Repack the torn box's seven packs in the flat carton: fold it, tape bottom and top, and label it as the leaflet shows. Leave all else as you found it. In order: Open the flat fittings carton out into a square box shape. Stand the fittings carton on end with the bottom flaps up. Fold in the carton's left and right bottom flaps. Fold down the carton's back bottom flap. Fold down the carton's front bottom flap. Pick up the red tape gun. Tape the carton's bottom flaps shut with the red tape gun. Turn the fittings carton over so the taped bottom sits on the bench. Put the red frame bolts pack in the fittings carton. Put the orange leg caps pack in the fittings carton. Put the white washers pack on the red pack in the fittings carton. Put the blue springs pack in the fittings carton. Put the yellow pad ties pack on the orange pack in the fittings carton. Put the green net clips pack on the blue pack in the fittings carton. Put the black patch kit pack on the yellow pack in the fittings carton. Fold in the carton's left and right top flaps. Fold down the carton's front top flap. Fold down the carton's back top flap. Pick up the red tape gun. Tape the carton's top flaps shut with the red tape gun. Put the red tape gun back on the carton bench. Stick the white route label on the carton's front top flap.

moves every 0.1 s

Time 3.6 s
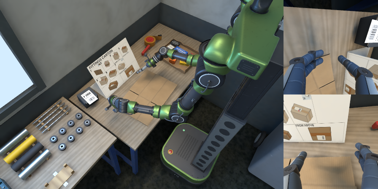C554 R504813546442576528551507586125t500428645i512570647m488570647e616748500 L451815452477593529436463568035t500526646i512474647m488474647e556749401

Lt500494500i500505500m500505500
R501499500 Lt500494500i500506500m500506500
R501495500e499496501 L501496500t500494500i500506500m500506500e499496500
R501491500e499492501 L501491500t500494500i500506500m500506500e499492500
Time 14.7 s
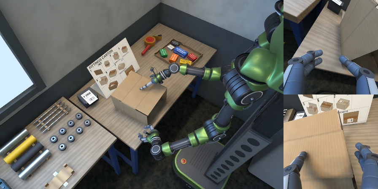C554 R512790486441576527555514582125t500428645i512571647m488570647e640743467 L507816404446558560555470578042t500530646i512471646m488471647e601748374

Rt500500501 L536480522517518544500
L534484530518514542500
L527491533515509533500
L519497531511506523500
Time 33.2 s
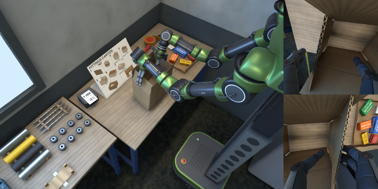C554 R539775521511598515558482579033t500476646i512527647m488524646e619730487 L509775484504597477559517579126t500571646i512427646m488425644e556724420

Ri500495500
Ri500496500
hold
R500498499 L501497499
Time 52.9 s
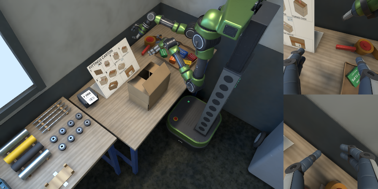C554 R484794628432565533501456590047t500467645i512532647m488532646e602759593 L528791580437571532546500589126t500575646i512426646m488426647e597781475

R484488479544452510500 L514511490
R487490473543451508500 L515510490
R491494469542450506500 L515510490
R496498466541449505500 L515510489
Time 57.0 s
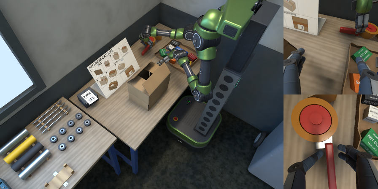C554 R517827625532593519584480450035t500473645i512525647m488526646e597757586 L547807566437571532546500589126t500575646i512426646m488426647e604775451

R501515500t500505499i500495499m500496499
Rt500499501i500500501m500501501
Ri500501501m500501501
Ri500502500m500501501
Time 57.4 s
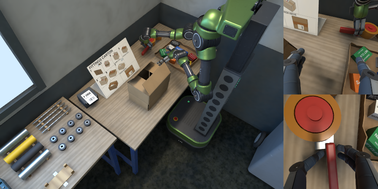C554 R517831625532593519585481450032t500475645i512524647m488525646e596756586 L547807566437571532546500589126t500575646i512426646m488426647e604775451

hold
hold
Rt500505500i500495500m500495500
Ri500496500
Rt500505500i500496500m500495500
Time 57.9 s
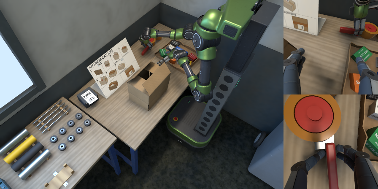C554 R517831625532593519585481450026t500478646i512521646m488521647e596756586 L547807566437571532546500589126t500575646i512426646m488426647e604775451

Rt500505500i500495500m500495500
Rt500505500m500495500
Rt500501500i500495500m500495500
Ri500501500m500494500
Rt500512496i500492497m500492497
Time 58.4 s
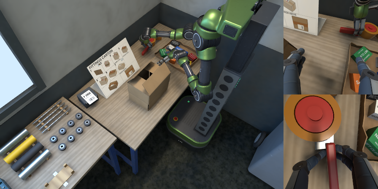C554 R517831625532593519585481450020t500480646i512518647m488516647e596756586 L547807566437571532546500589126t500575646i512426646m488426647e604775451

Rt500523490i500484494m500486494
Rt500531484i500478491m500479490
Rt500528485m500478490
Ri500477490m500477489
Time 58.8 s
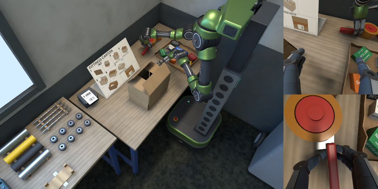C554 R517831625532593519585481450016t500484645i512518646m488516647e596756586 L547807566437571532546500589126t500575646i512426646m488426647e604775451

R501491501497502502500
R500478503491504506500
R499465505484507511500
R497455508480511515500
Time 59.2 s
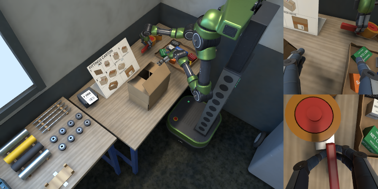C554 R517827625528595511584481449016t500483645i512517646m488516646e599758588 L547807566437571532546500589126t500575646i512426646m488426647e604775451

R497450511478515517500
R496449514477519519500
R496451516478523520500
R497454517480526521500
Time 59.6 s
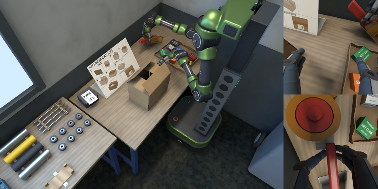C554 R515810629505598480575483436016t500483645i512517646m488515646e604760594 L547807566437571532546500589126t500575646i512426646m488426647e604775451

R499458518482528522500
R501461518484529523500
R503466517487530523500
R505468516489531523500
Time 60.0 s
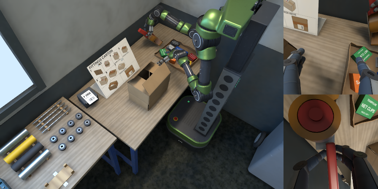C554 R514798635473590467555486418016t500483645i512517646m488515646e611764597 L547807566437571532546500589126t500575646i512426646m488426647e604775451

R507472515492531523500
R508474514494532523500
R510477511496532523500
R511479509498533522500
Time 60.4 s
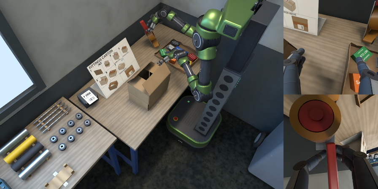C554 R515791639441577476527490404016t500483645i512517646m488515646e622771594 L547807566437571532546500589126t500575646i512426646m488426647e604775451

R512482507500533522500
R512484505502534521500m500479491
R512487502504534521500
R512488500505534520500
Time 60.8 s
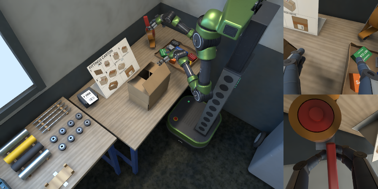C554 R518786642421561503492494400016t500483645i512517646m488515646e633776585 L547807566437571532546500589126t500575646i512426646m488426647e604775451

R511490498507534519500
R510491496509534518500
R508493496509528515500
R505494497506519510500
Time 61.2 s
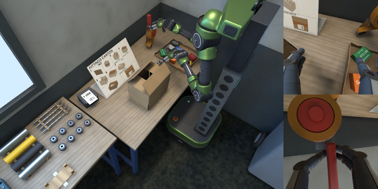C554 R521784641418545535460497408016t500483645i512517646m488515646e639779578 L547807566437571532546500589126t500575646i512426646m488426647e604775451

hold
hold
hold
R501498499501500500500
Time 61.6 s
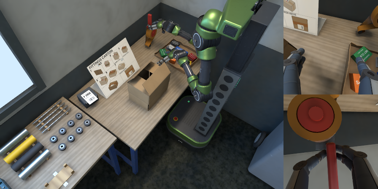C554 R521783642418542540455497411016t500483645i512517646m488515646e639779578 L547807566437571532546500589126t500575646i512426646m488426647e604775451

hold
hold
hold
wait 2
R509481506496500501500 L503489519496506500500t500492500i500509500m500508500
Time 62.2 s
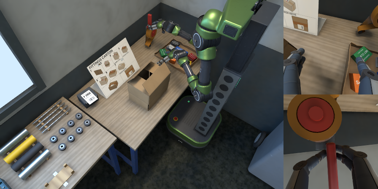C554 R521783642418542540455498411016t500483645i512517646m488515646e639779578 L547807566437571532546500589126t500575646i512426646m488426647e604775451

R519465514491500502500 L505478538492512500500t500488500i500512500m500512500
R535457529482501505500 L507468555490517501500t500493500i500503500m500503500
R549462541475502507500 L509465561489519501500t500492502i500506501m500505501
R559469549470502509500 L509464563488519501500t500498500i500503500m500502500
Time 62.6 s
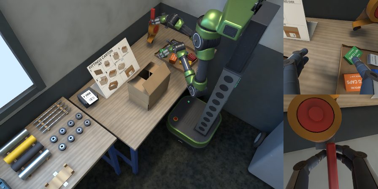C554 R529773649417544534454483413016t500483645i512517646m488515646e639779580 L549800579441573535558508581112t500564646i512435647m488435647e598780467

R563471551468502510500 L509463563488519500500t500493501i500506501m500506501
R565472551467502511500 L509463562488519500500t500482501i500513502m500513502
R564472551466502511500 L509463562488519500500t500502499i500500499m500500499
R564473551466502511500 L508463562488519500500t500499499i500503499m500501499
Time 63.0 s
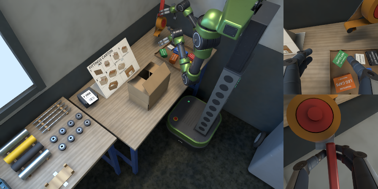C554 R549765665413545520456448426016t500483645i512517646m488515646e641778589 L551789600448578536573518566091t500553648i512445648m488444649e589781493

R561474549468502510500 L507464558489518500500t500510498i500494498m500494498
R545481535477501507500 L506473542492514500500
R527487519 L504484523
R510493505494500502500
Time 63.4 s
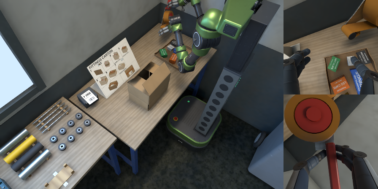C554 R564759678409541509461426445016t500483645i512516646m488516646e642774602 L553780615454581536583524551105t500562646i512440647m488439647e584775515

hold
R500497497 Li500499500
hold
hold
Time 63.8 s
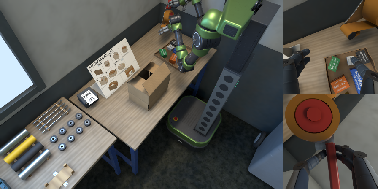C554 R564758678409541509461425446016t500483645i512516646m488516646e642774603 L553779615455581536583524550107t500562646i512439646m488439647e583775515

hold
hold
R500498497
hold
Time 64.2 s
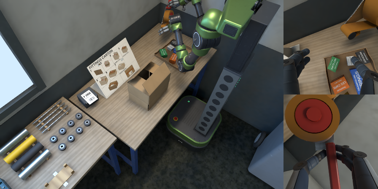C554 R565759679409541509461425446016t500483645i512516646m488516646e642774603 L553780616455581536583524550107t500562646i512439646m488439647e583775515

R499499497499500500500
hold
L500499499
hold
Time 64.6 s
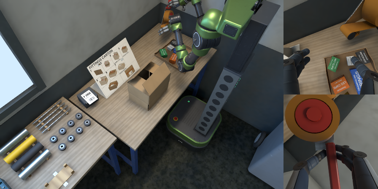C554 R564759678409541509461425447016t500483645i512516646m488516646e642774603 L553780616455581536583524550107t500562646i512439646m488439647e583775515

hold
R501496498 L500497498
R501491498e499492501 L500492498e499493501
R501482498e499484501 L500484498e500484501
R501473498e499475502 L501475499e499476501
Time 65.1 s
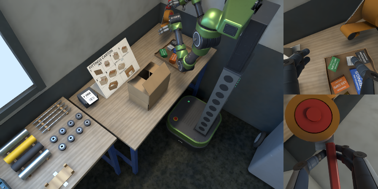C554 R564758678409541509461425447016t500483645i512516646m488516646e641772603 L553778616455581536583524550107t500562646i512439646m488439647e583774516

R501466498e498471503 L501467498e499471503
R501464498e498470504 L501466498e499470503
R500466498e498470503 L500467498e499470503
R500468499e499470502 L500469498e499471502
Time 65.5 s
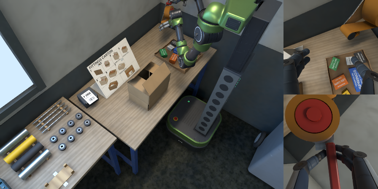C554 R564747678409541509461425447016t500483645i512516646m488516646e641763604 L553768616455581536583524550107t500562646i512439646m488439647e583765516

R500470498e499471501 L500470499e499471501
R501470498e499471501 L500470498e499471501
R501470498e500471501 L501471498e500471501
R501470498e499471501 L501471498e500471500
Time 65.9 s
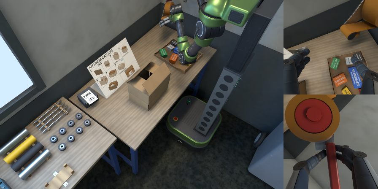C554 R564738678409541509461425447016t500483645i512516646m488516646e641755604 L553759616455581536583524550107t500562646i512439646m488439647e583756516

R501471498e500471500 L501473498e500471500
R500475498e501472498 L500477498e500472498
R500483498e501480498 L500484498e500479498
hold
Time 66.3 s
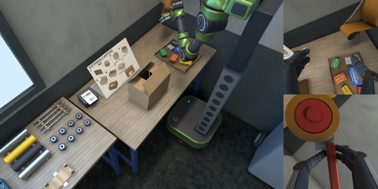C554 R564730678409541509461425447016t500483645i512516646m488516646e641746603 L553751616455581536583524550107t500562646i512439646m488439647e583747516

hold
hold
L500499499
hold
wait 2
